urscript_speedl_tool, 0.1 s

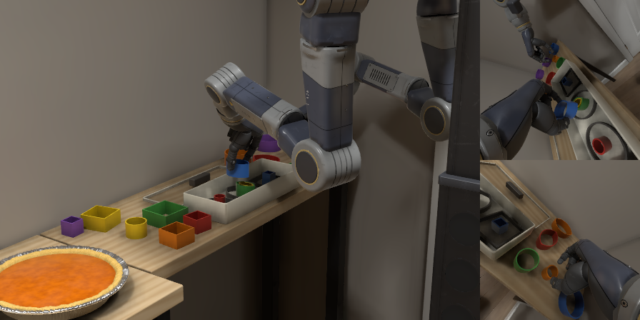R 164 553 1827, -1 100 0, -90 -1 44, 18, tips 15 23 124, 15 70 126, 6 43 74, -10 40 66, -21 39 60. L -6 522 1609, -27 94 20, -60 0 -80, 21, tips 15 -23 124, 15 -72 125, 7 -45 63, -10 -42 56, -22 -42 51. Base. Camera 611, 0 31 95, 100 1 0

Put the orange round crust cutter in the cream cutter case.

speedl(in_tool([0.000, 0.000, 0.000, 0.00, 0.00, 0.00]), a=5) # right
rq_move(207) # right
set_thumb([0.000, 0.000, 0.000]) # right
set_index([0.000, 0.000, 0.000]) # right
set_middle([0.000, 0.000, 0.000]) # right
set_ring([0.000, 0.000, 0.000]) # right
set_little([0.000, 0.000, 0.000]) # right
speedl(in_tool([0.037, -0.033, -0.002, 0.00, 0.00, 0.00]), a=5) # left
rq_move(241) # left
set_thumb([0.000, 0.000, 0.000]) # left
set_index([0.000, 0.000, 0.000]) # left
set_middle([0.000, 0.000, 0.000]) # left
set_ring([0.000, 0.000, 0.000]) # left
set_little([0.000, 0.000, 0.000]) # left
set_base([0.000, 0.000, 0.00])
